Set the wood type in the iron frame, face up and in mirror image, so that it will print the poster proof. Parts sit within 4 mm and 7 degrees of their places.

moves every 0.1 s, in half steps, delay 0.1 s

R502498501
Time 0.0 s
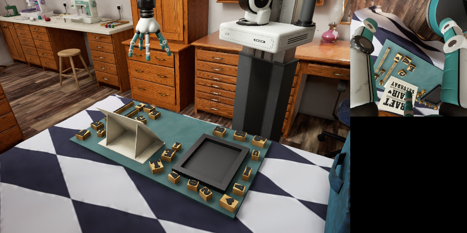C532 R468580523500600500558500419158t500410647i585472647m553573647r447573647l415472647e546453539

Ri502499499l498499499
Ri510497495l490497495
Ri519494489l481494489
Ri518494489l482494489
Ri516495489l484495489
Ri512496491l488496491
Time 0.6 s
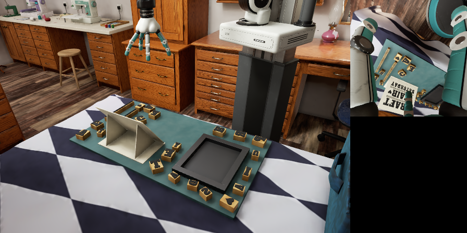C532 R468580523500600500558500419158t500410647i603467637m553573647r447573647l397467637e546453539

Ri507498494l493498494
Ri504499496l496499496
hold
R504498495500504500500t500504500m498497500r502497500
R508500488500508500500t500507500m496494500r504494500
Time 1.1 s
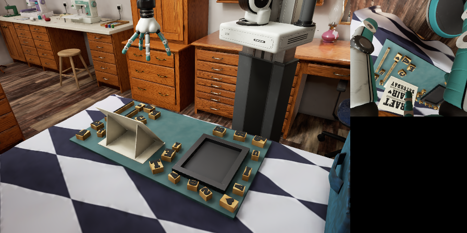C532 R469580522500600500557500418158t500411647i612464629m552572647r448572647l388464629e546453538

R517500465500522500500t500510500m494492500r506492500
R530500434500542500500t500510500m494492500r506492500
R541500409500558500500t500509500m494491500r506491500
R548500394500566500500t500507500m494491500r506491500
R549500389499570502500t500505500m494491500r506491500
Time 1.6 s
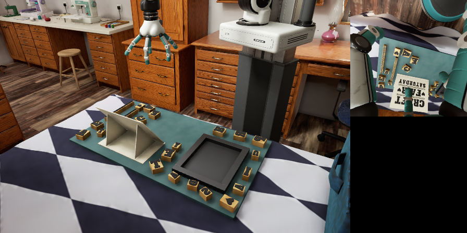C532 R475580506500600501527501404134t500425647i612464629m544560647r456560647l388464629e548452534

R549502389499572502500t500505500m493491500r507491500
R549502389498572499500t500506500m493491500r507491500
R547502388498570499500t500507500m493491500r507491500
R546500390498570499500t500508500m493491500r507491500
R548500391497572500500t500508500m493491500r507491500
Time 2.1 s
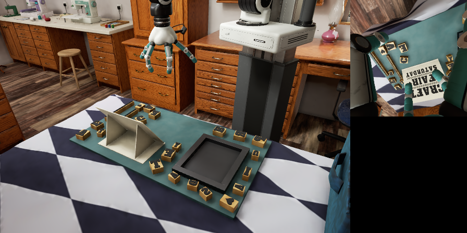C532 R489581473500600501457501410103t500435647i612464629m533546647r467546647l388464629e552454520

R548500391497572500500t500509500m493491500r507491500
R549502389498570499500t500509500m493490497r507490497
R546502390498570499500t500509500m493490493r507490493
R548502391497572500500t500509499m493490489r507490489
R548500391499572502500t500510499m494491488r506491488
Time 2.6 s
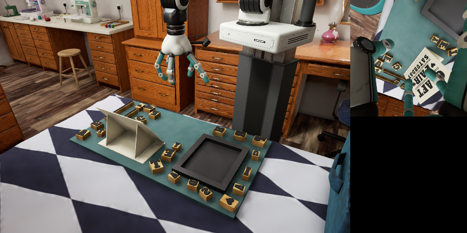C532 R500582446500600501414500449073t500447647i612464629m524533643r476533643l388464629e554458509

R548500391500572500500t500511496m498496494r502496494
R548502391498570499500t500511492m498497496r502497496
R548502391497570500500t500511490
R545500397497568500500t500510490
R542500404497564500500t500508497i500500501m497496498r503496498l500500501
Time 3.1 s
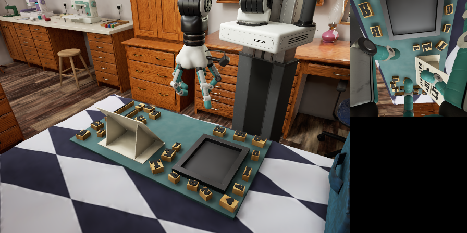C532 R513582416500600501401500512050t500464638i612464629m519526633r481525633l388464629e556467494

R531500429497548500500t500498501m499500500r501500500l499500500
R519498459497528500500t500500498
R507496485498512499500t500501498m499499499r501499499l501500501
R503498497500504500500t500502497m501501500r499501500
hold
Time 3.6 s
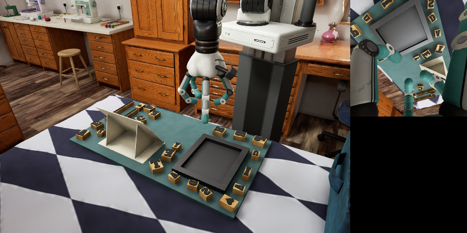C532 R518583402500600500409500541044t500468634i613464630m517524632r483524632l387463629e558475485

Rt500500499i500500499
hold
hold
R499496504i504499496
R500494506i504499496
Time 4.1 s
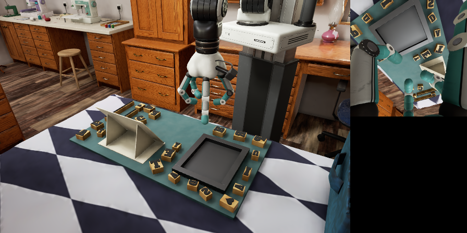C532 R518583402500600501409500541046t500469633i609465633m518525632r482525632l387463629e558475485

R500494506
hold
hold
hold
B506499498
B516497494
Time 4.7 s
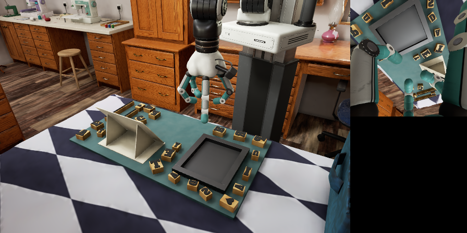C532 R518582402500600501409500541046t500469633i610465632m518525632r482525632l387463629e558475485

B527495490
B536494487
B541493485
B542493484
B540493485
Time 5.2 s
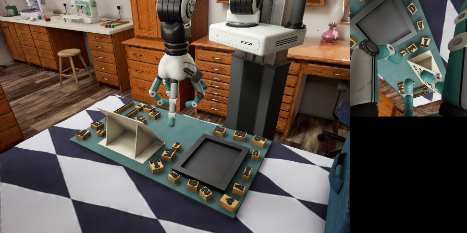C532 R496583399500600501411500545046t500469633i610465632m518525632r482525632l387463629e542475480

B535494487
B527495490
B517497493
hold
hold
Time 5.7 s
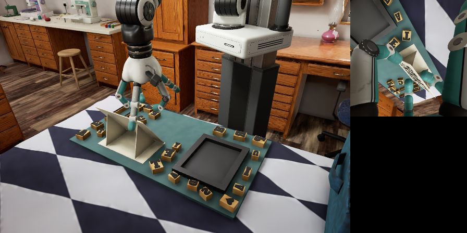C532 R476582396500600501413500549046t500469633i610465632m518525632r482525632l387463629e523474476

hold
hold
hold
hold
hold
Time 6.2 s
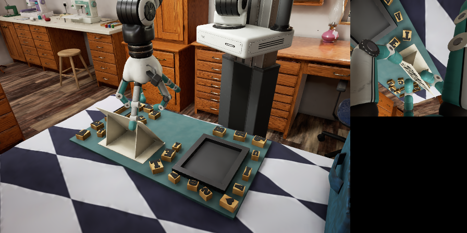C532 R477583396500600501413500549046t500469633i610465632m518525632r482525632l387463629e523475476

hold
R502504501500502500500t500499500
R501514498502506501500
R500536493504516501500
R499556484509524501500
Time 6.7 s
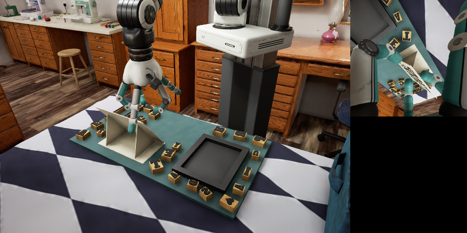C532 R477586395500600502415499553047t500468633i610465632m518525632r482525632l387463629e522477474

R500584480512532501500
R502600477512536504500
R501612478511534505500
R501614481509530504500
R501604488505520503500
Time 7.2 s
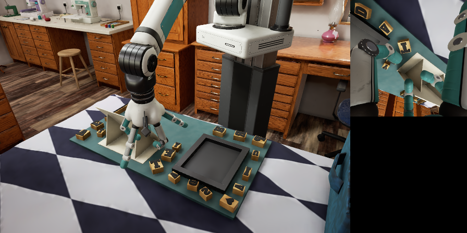C532 R477610390499599513433490574047t500468633i610465632m518525632r482525632l387463629e519496463

R501586496503510502500
R500554500499504502500
R502528501
R502508501
hold
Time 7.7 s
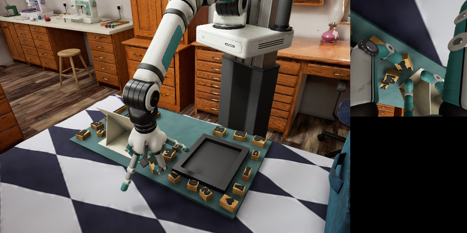C532 R477627388499599515439488578047t500468633i610465632m518525632r482525632l387463629e518513458

R500498503500500500500
hold
hold
R500496507
R501498513502500501500
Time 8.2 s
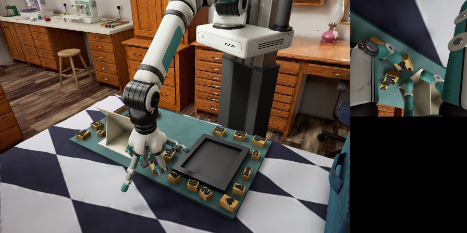C532 R477627388499599515439488578047t500468633i610465632m518525632r482525632l387463629e518513458

R504508522505498503500
R506522529506498502500
R506532526506498502500
R505538521
R503528512502500501500
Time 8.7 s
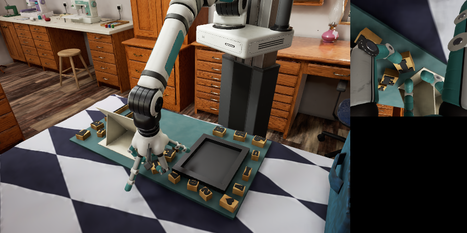C532 R478633394497598519438484577047t500468633i610465632m518525632r482525632l387463629e518513458

R501516506
hold
R500500503
hold
Rt500503500i503499497m498497500r502497500
Rt500505500m497496500r503496500
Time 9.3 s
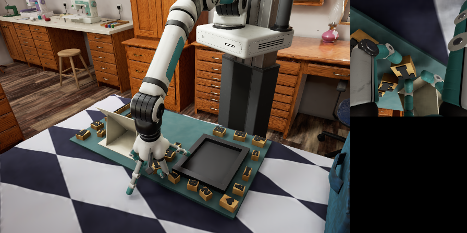C532 R478636395497598519438483577047t500468633i610465632m518525632r482525632l387463629e518516457

Rt500504500
Rm498496500r502496500
Rt500501499r502496499
Rt500502498i500499500m499498499r502496498l503501502
Ri498500501m499499499l505502504
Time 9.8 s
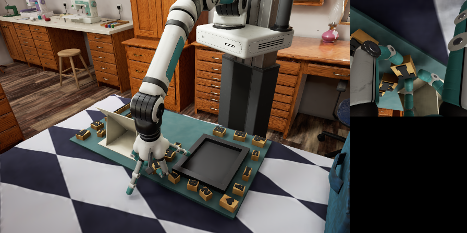C532 R478636395497598519438483577039t500471633i609465633m515520632r484523633l388464630e518516457

Ri498501502l505502504
Ri498501502l506502505
Ri496502503l505502504
Ri498501502l506502504
R500494503l506502504
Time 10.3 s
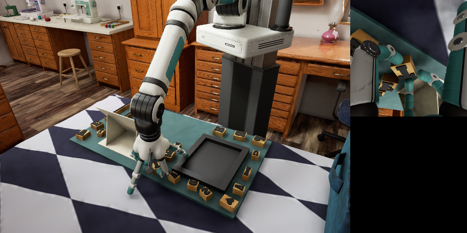C532 R478636395497598519438483577038t500471633i605466636m514520632r484523633l394466635e518516457

R500490503t500502499i498500501
R503480502i499500500
R508468503
R524460505500498500500i498501502r501496498l502500501
R546464508500492497500i496501503
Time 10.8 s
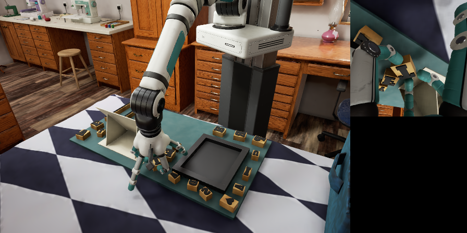C532 R479632395497598519438483577038t500471633i604466636m514520632r484523633l399468638e518513458

R563470511499476494500
R568478514497454490500i500500499
R564482516495432487500i500500499
R554484517493418483500i499500500
R549488518494410481500
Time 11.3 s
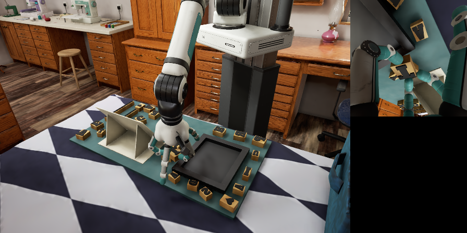C532 R496625398499599515408493540038t500470633i601467638m514520632r484523633l401468639e526496460

R547494516493408483500
R547496516492406484500
R549498518490406486500
R549498518489406487500
R549498518489408487500
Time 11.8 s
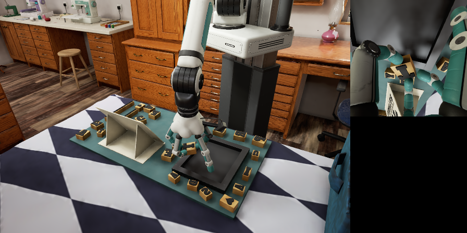C532 R509625401502600507410505456038t500470633i600467639m514520632r484523633l401468639e531487462

R547498516488408489500
R548498515487406491500
R549498518487406493500
R549496518486406495500
R549498518485406497500
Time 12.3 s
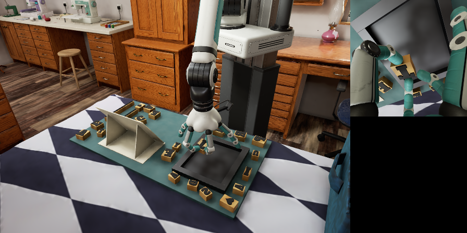C532 R521625405506600501467503406038t500470633i600467639m514520632r484523633l401467639e535482464

R547498516485406497500
R547498516484408498500
R547498516483410500500
R546500518482412502500
R544504517483414503500
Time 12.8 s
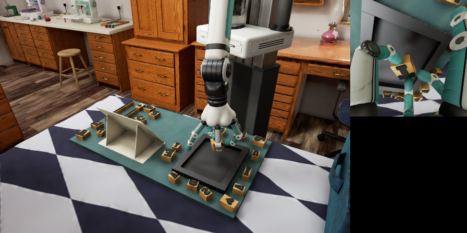C532 R535625409510599492555487417038t500470633i600467639m514520632r484523633l401467639e541477467

R543506516485418504500
R541508515484422506500
R538506512484428506500
R525504510488450503500
R513502507494474501500
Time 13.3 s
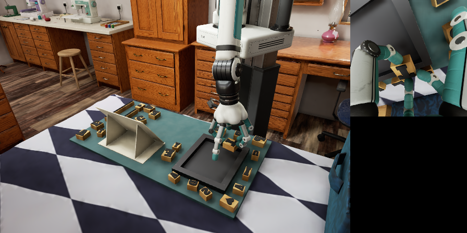C532 R544627411513598487593483467038t500470633i600467639m514520632r484523633l401467639e545475467

R505500503497490500500
hold
R500498503500498500500
hold
hold
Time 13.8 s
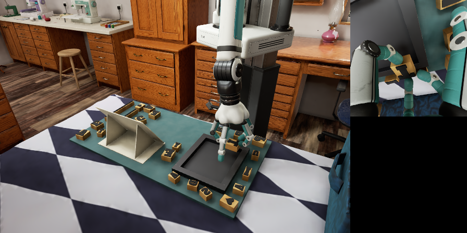C532 R545628411514598486595483475038t500470633i600467639m514520632r484523633l401467639e545476467

hold
R505498503
R507502505
R507508507498500499500
R505518506
R502526504
R503524502
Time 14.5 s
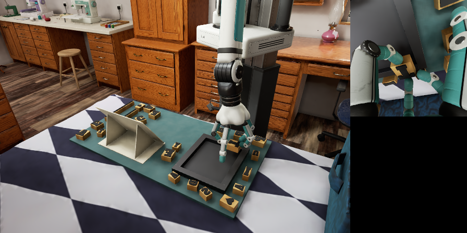C532 R546630412514598486595482475038t500470633i600467639m514520632r484523633l401467639e545477466

R505514503t500501499
R507506505t500501500r500499499
R505502503t500499500r500501500
R503500502m501501500r499501500
Rr499502500
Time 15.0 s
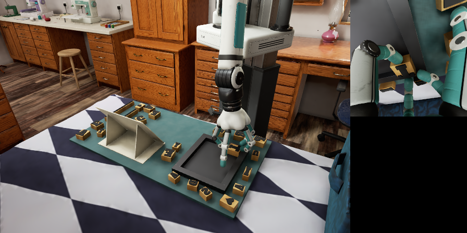C532 R547634412514598486595482475039t500470633i600467639m514520632r484522633l401467639e545480463

Rt500499500m501502500
Rt500497500m502503500r498503500
hold
Rt500499500i503499498m502503500l497499498
R500496503t500501500i508498495m502503501l492498495
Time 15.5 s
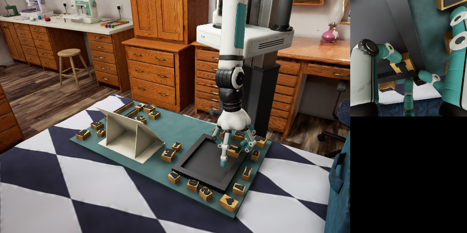C532 R548634412514598486595482475045t500467633i600467639m516522632r482525633l401467639e546480463

R500492503i509497494l491497494
R500484503t500502500i510497492r500499500l489497492
R498470506t500502499
R492458511i504499496
R473460527502504501500
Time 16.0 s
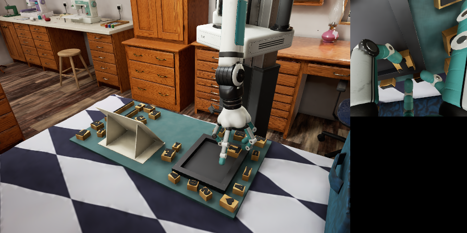C532 R547631412514598485595482475046t500468633i611464631m518525632r481526633l389464631e546477465

R451470544503506502500
R430480563505508503500
R418486574507510505500
R411492579507512505500
R410496581507512505500
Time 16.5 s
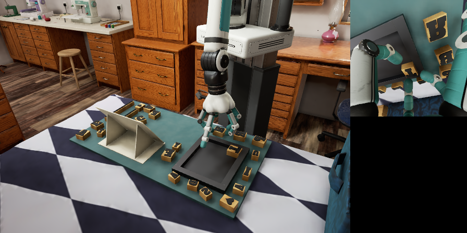C532 R531624427511599488593486467046t500469632i613464629m518525632r482525633l388464630e536468476

R410500581507512505500
R412502582507510505500
R412500582507510505500
R410500581507512505500
R410502581508512506500
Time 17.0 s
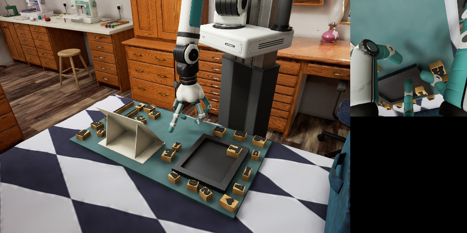C532 R509624446507599492590490458046t500469632i613464629m518525632r482525633l388464630e525467483

R410502581508510506500
R411504579507510505500
R411508579505512506500
R418512574505510506500
R429510565505508506500
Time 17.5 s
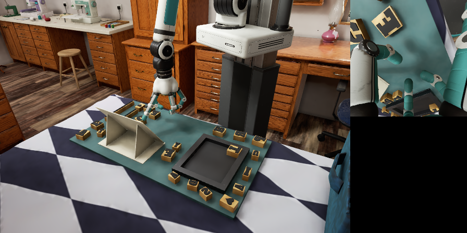C532 R483625469502600497585497448046t500469632i613464629m518525632r482525633l388464630e509468496

R450508546505506503500
R473504525503504502500
R490500510
hold
hold
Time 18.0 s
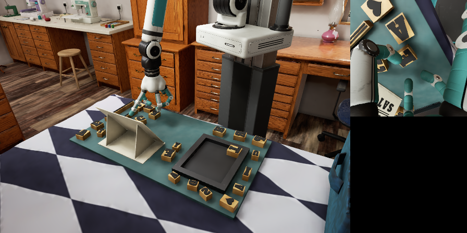C532 R474627477501600500583499444046t500469632i613464629m518525632r482525633l388464630e505469499

hold
hold
hold
R502500501
hold
hold
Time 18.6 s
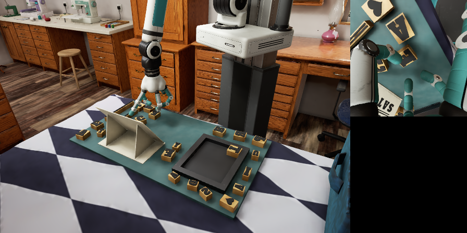C532 R474627477500600500583500445046t500469632i613464629m518525632r482525633l388464630e505469499

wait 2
R499502502
R496510502
R496520502
R496530502
R497534500
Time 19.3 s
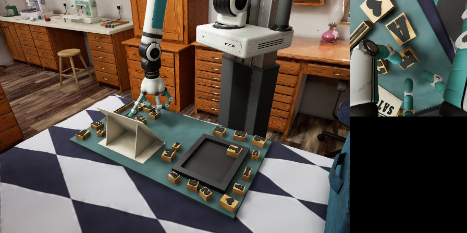C532 R473630477500600500583500445046t500469632i613464629m518525632r482525633l388464630e502473497

R499528502
R500516503m499499500r501498499
R500506503t500503500m497496500r504495499
Rt500507500m495493500r505493500
Rt500510500m494492500r503496500
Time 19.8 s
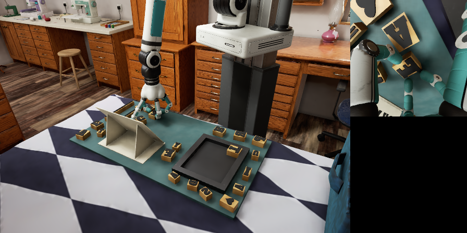C532 R473636477500600500583500445041t500471632i613464629m517523632r483522632l388464630e500476496

Rt500506500m497496500r503496500
Rt500502498i499500501m500498498r501498498
Rt500502497i496501504r501497497l503501502
Ri495502505l505501504
R500492503i494502505r501497498l506502505
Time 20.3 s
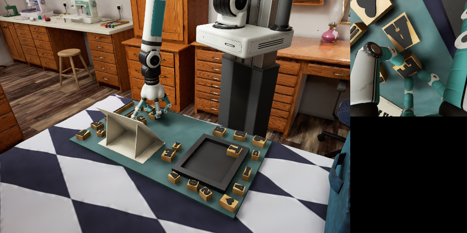C532 R473636477500600500583500445036t500473633i611464631m515521633r485521633l389464631e500476496

R503482502i495502504l506502505
R504466501i496501503l506502505
R509452491500506500500i495502504l506502504
R525454471500518500500
R546468449500530500500
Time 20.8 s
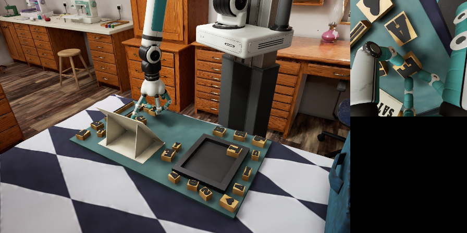C532 R474629476500600500582500443036t500473632i605466636m515521633r485521632l397467637e504471497

R566480429500542500500i498500501r500497499l502500501
R575486416500550500500
R581492410498554499500
R581496410498556499500i499500501
R580498412498556499500
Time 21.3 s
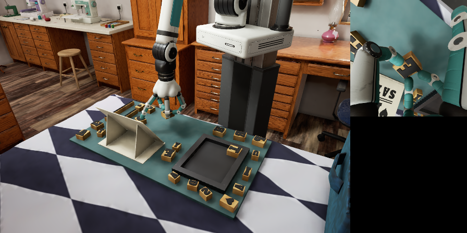C532 R490624457500600500555500416036t500473632i601467639m515521633r485521632l400467639e517468488

R581498410498554499500
R579498409498554499500i500500499
R579500409498554499500
R579500409498554499500
R581500410498556499500i500501500
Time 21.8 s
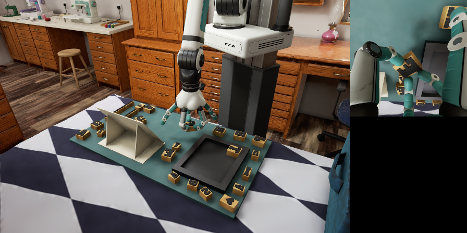C532 R514624430500600500503500400036t500473632i600467639m515521633r485521632l400467639e534472473

R580502412498556499500
R577506413498554499500
R574510417498550499500
R567510427498544499500
R545506451498530499500
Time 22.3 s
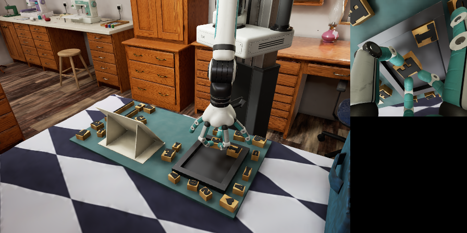C532 R534626406500600500456500410036t500473632i600468639m515521633r485521632l401467639e546481463

R523500475498516499500
R509498494498508499500
hold
hold
hold
